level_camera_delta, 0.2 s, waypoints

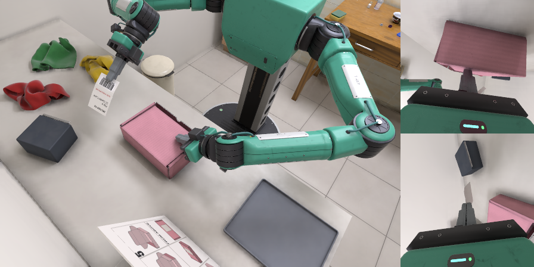R -235 521 601, -45 56 -70, 32 83 47, 0. L -21 650 476, -63 53 57, -67 0 -75, 0. Base. Camera 737, 5 79 61, 100 -6 0

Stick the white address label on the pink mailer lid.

R562497499501511500501 L500503500500500500500 B500500500
